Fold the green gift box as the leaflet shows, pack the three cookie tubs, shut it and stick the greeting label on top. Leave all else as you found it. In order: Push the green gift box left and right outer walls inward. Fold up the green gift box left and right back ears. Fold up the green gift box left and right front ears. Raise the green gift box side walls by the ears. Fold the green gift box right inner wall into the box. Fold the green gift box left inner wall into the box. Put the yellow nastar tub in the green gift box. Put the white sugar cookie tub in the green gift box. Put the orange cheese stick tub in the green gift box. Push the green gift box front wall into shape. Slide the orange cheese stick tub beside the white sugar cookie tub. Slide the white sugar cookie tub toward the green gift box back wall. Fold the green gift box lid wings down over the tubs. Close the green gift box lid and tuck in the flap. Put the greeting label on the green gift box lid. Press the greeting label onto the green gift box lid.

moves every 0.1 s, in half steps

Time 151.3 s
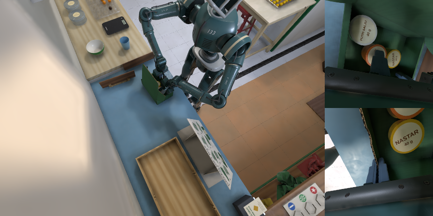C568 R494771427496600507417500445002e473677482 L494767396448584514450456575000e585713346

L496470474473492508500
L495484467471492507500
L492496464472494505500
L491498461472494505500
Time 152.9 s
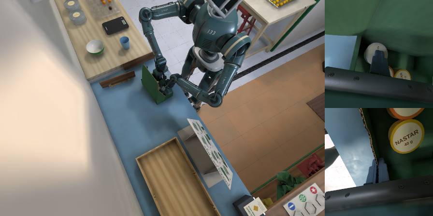C568 R494771427496600507417500445002e473677482 L489766386440578482447478582000e580714349

L536446513496500498500
L557446519493500495500e509474484
L568446523491500492500
L567450523491500490500
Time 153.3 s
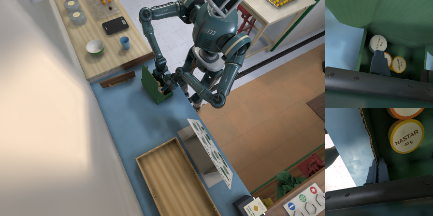C568 R494771427495600507417500445002e473677482 L501755389443580479446484583000e582709346

L543470517
L517490505
L503500499
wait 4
R501500503
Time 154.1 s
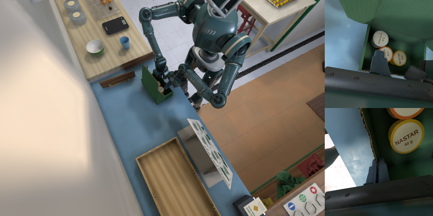C568 R494771427495600507417500445002e473677482 L505753391445580478446486583000e583708345

hold
hold
hold
R499500502500500500521 L500500500500500500515
hold
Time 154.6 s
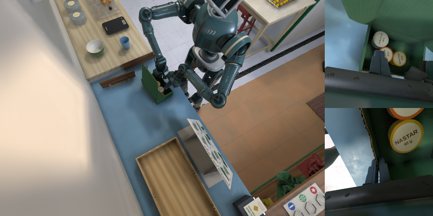C568 R494771428496600507417500445009e473677482 L505753391445580478446486583004e583708345

R500500500
hold
hold
hold
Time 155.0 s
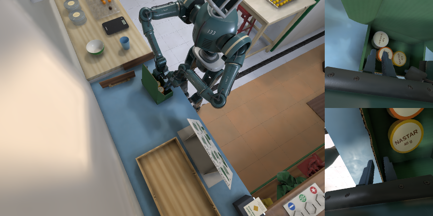C568 R494771427495600507417500445023e473677482 L505753391445580478446486583015e582708345

R501484498500500500504 L502496496500500500505
R502454496 L507486490
R499434497497504501506e498458514 L510480482500500500507
R496434500493512501500e498452525 L513478481
